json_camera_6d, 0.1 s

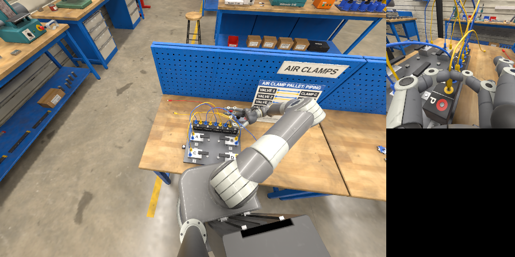R 256 -45 923, -95 29 6, -22 -83 52, 0, tips 0 -13 159, 30 98 175, 0 6 162, -30 99 175. Base. Camera 890, 0 -52 -85
{"arm": {"position": [0.256, -0.045, 0.923], "rotation": [-0.204, -0.482, -0.852, -0.221, -0.825, 0.520], "gripper": 0.000, "thumb": [0.000, -0.013, 0.159], "index": [0.030, 0.098, 0.175], "middle": [0.000, 0.006, 0.162], "ring": [-0.030, 0.099, 0.175]}, "base": [0.000, 0.000, 0.000]}

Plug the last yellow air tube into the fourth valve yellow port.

{"arm": {"position": [0.255, -0.043, 0.926], "rotation": [-0.205, -0.481, -0.852, -0.221, -0.826, 0.519], "gripper": 0.000, "thumb": [0.000, 0.001, 0.150], "index": [0.030, 0.096, 0.176], "middle": [0.000, -0.016, 0.146], "ring": [-0.030, 0.095, 0.176]}, "base": [0.000, 0.000, 0.000]}
